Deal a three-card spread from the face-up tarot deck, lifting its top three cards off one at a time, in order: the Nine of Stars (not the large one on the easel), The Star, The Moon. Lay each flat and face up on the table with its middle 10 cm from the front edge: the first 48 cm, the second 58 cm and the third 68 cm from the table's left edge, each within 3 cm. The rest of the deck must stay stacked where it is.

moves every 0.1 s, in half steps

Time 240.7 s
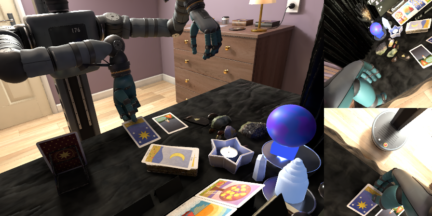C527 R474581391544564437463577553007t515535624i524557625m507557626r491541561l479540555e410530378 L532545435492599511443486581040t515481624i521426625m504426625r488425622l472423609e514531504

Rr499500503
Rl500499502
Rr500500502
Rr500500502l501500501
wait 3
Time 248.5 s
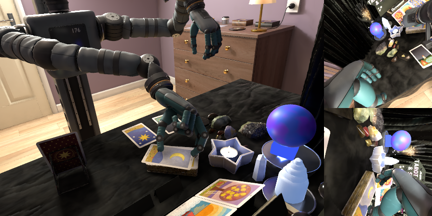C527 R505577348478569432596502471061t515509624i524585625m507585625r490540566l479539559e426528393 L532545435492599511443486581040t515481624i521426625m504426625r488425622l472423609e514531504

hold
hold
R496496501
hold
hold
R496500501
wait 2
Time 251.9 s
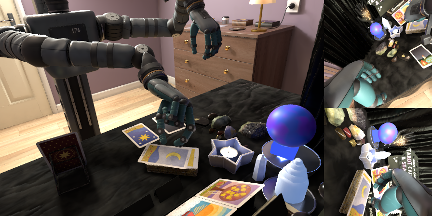C527 R501570349480579442588489454023t515528624i524566625m507566625r490540566l479539559e423524388 L532545435492599511443486581040t515481624i521426625m504426625r488425622l472423609e514531504

R476488502522540461500t500501500i500498500m500498500r500500501l501500500
R474490504522542461500t500502500r500500501l500500501
R474490504522542461500t500502501
R474492504522542461500t500502500m500499500r500500499l500500499e479514484
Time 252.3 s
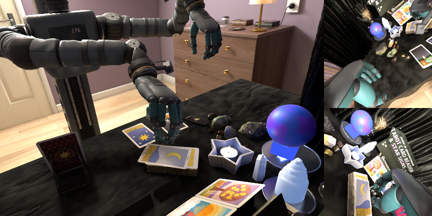C527 R497569350491592461563475427017t515530624i524563625m507563625r490540566l478539560e418524383 L532545435492599511443486581040t515481624i521426625m504426625r488425622l472423609e514531504

R474492504520542459500t500500501r500499500l501500500e479518484
R474492504520542459500t500501500i500499500m500499500r500500499
R471492503522542461500t500504499i500498499m500498499r500500498l500500499e483500486
R471494503522542461500t500501500i500499500m499500500r500501500l500500501e480500486
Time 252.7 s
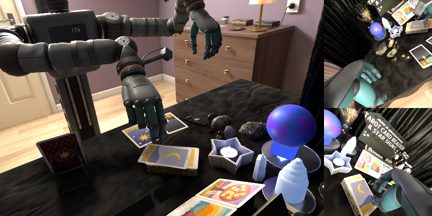C527 R492567352510597476528474408013t515533624i524561625m507561625r490540565l479539559e412526379 L532545435492599511443486581040t515481624i521426625m504426625r488425622l472423609e514531504

R474494504522542461500i500501500m500501500r500500501l500500501e478506487
R475498505523542462500l500500501
R475498505524544464500
R474498504526546465500e489504493
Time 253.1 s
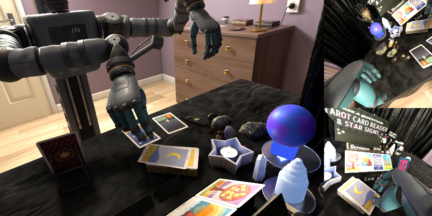C527 R488567353532594486490488401016t515531625i524563625m507562625r490540566l479539560e408529376 L532545435492599511443486581040t515481624i521426625m504426625r488425622l472423609e514531504

R475500505527546467500e489498493
R475500505527546470500e490502495
R478502505528544471500e490500495
R480504504528546471500
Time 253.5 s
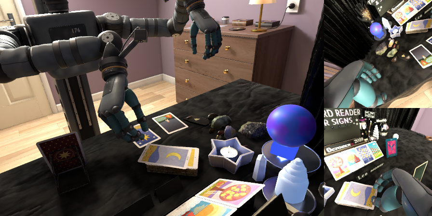C527 R484567354550586490457514411016t515531625i524563625m507563625r490540566l479539560e405529374 L532545435492599511443486581040t515481624i521426625m504426625r488425622l472423609e514531504

R480506504529546473500
R478508505533546474500
R480506504532546476500
R483508504533546477500e493508498
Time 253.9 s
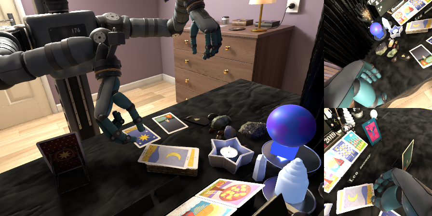C527 R481568355562577490435544438016t515531625i524563625m507563625r490540566l479539560e403532374 L532545435492599511443486581040t515481624i521426625m504426625r488425622l472423609e514531504

R484510506535546476500e489508496
R483508504533546477500
R481510506534544479500
R484512506536544477500
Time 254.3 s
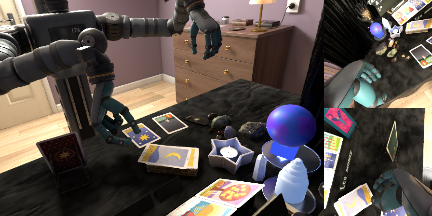C527 R478570356571569485430567477016t515531625i524563625m507563625r490540566l479539560e399536373 L532545435492599511443486581040t515481624i521426625m504426625r488425622l472423609e514531504

R485512504536546477500
R488516505533542480500
R495526504527536482500
R503534500518526487500
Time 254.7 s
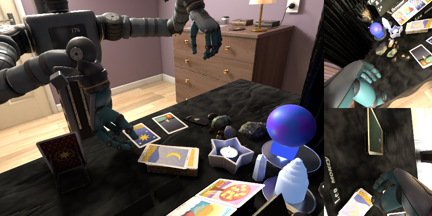C527 R477575356575562478439578514016t515531625i524563625m507563625r490540566l479539560e396542373 L532545435492599511443486581040t515481624i521426625m504426625r488425622l472423609e514531504

R510538497509512492500
R512530495503502497500
R504514499
hold
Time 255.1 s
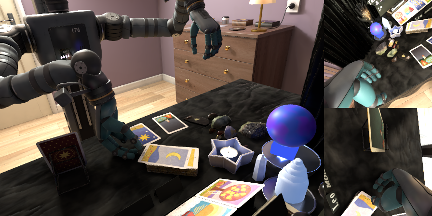C527 R479580355576562478441579518016t515531625i524563625m507562625r490540566l479539560e396545374 L532545435492599511443486581040t515481624i521426625m504426625r488425622l472423609e514531504

hold
hold
R507498496
R518498493
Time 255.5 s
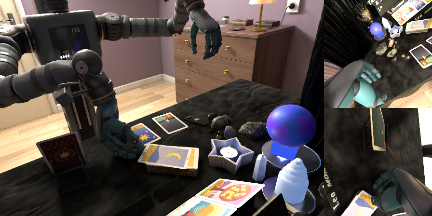C527 R481580355576562478441579518016t515531625i524563625m507562625r490540566l479539560e397544374 L532545435492599511443486581040t515481624i521426625m504426625r488425622l472423609e514531504

R519498494500502500500
R516498494
R513498494
R512498495
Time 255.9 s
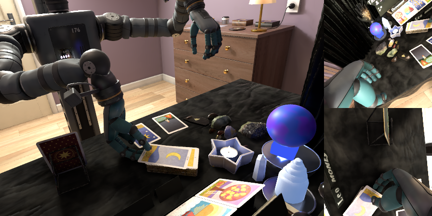C527 R484580354575562477441579518016t515531625i524563625m507562625r490540566l479539560e402543376 L532545435492599511443486581040t515481624i521426625m504426625r488425622l472423609e514531504

R506498498
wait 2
Rt500503500i500499500m500498500
Rt500506500i500496500m500496500
Rm500496500
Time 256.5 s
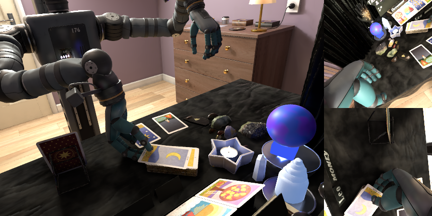C527 R485580353575562477441579518012t515534625i524561625m507561625r490540566l479539560e403542376 L532545435492599511443486581040t515481624i521426625m504426625r488425622l472423609e514531504

Rt500505500i500496500m500495500
Rt500505500i500496500m500495500
Rt500505500i500496500m500495500
Rt500505500i500496500m500495500
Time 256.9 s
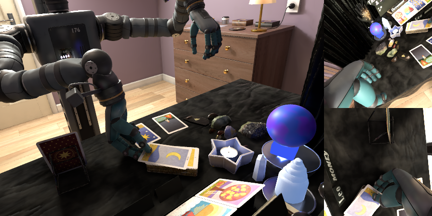C527 R485580353575562477441579518001t515539625i524556625m507555626r490540566l479539560e403542376 L532545435492599511443486581040t515481624i521426625m504426625r488425622l472423609e514531504

Rt500501499m500500499
Rt500507497i499499499m499498498r500500499l500500499
Rr500500497l501500497
hold
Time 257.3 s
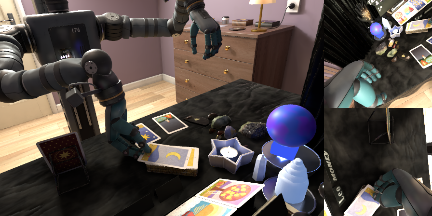C527 R485580353575562477441579518000t515541624i524556625m506555625r490540565l479539559e403542376 L532545435492599511443486581040t515481624i521426625m504426625r488425622l472423609e514531504

Rt501505499i500498499m500497499r500500497l501500497
Rt501504499r500501498l500501498
hold
hold
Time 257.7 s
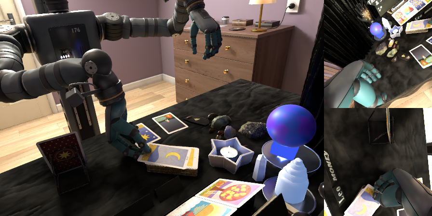C527 R485580353575562477441579518000t515541624i524556625m506555625r490541562l479540556e403542376 L532545435492599511443486581040t515481624i521426625m504426625r488425622l472423609e514531504

R494488502499500496500
R490476503497500490500
R494466502495500488500
R500460500497500487500
